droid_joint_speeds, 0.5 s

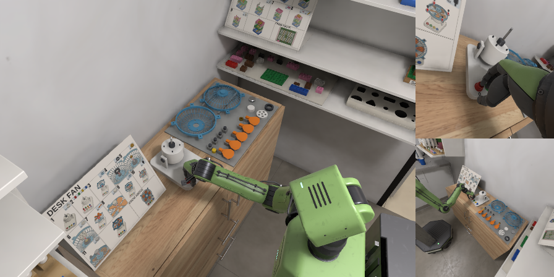R joints 11 28 104 -89 50, 508 -381 860, 2 -1 -100, 66 -75 2, 27, tips 15 25 125, 23 67 125, 6 68 125, -10 40 66. Torso joints 711. Base. Camera 197 386 2041, 20 -64 -74, -95 -30 1

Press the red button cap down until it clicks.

[-0.01, -0.01, -0.03, 0.05, -0.01, 0.71, 0.000, 0.000, 0.000, 0.000, 0.000, 0.000, 0.000, 0.000, 0.000, 0.000, 0.000, 0.000, -0.001, 0.000, 0.000, -0.002]
